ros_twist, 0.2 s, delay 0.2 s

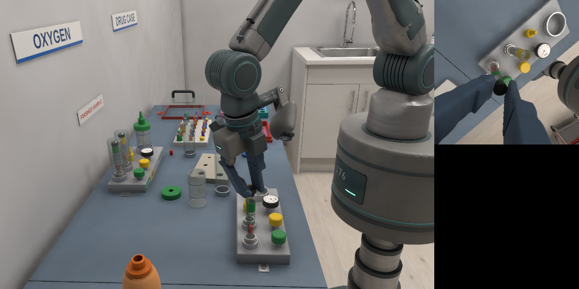R 495 161 179, -22 -7 -97, -93 -28 23, 19. Base. Camera 722 763 549, -22 -89 -40, -97 24 -2

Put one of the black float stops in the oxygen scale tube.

twist: {linear: {x: 0.000, y: -0.001, z: -0.025}, angular: {x: 0.00, y: 0.00, z: 0.00}}
gripper: {position: 0.017}
cmd_vel: {linear: {x: 0.000, y: 0.000}, angular: {z: 0.00}}
